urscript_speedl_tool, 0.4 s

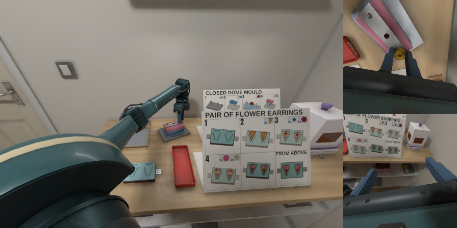R 433 157 -134, 15 34 93, 92 -38 -1, 110. L 55 400 602, 0 100 0, 43 0 90, 25. Base. Head 44 31. Camera 1285, 0 51 86, 100 0 0

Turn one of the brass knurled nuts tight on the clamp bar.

speedl(in_tool([0.000, 0.000, 0.000, 0.00, 0.00, 0.00]), a=5) # right
rq_move(0) # right
speedl(in_tool([0.001, 0.000, 0.000, 0.00, 0.02, 2.18]), a=5) # left
rq_move(220) # left
set_base([0.000, 0.000, 0.000])
set_head([0.00, 0.00])
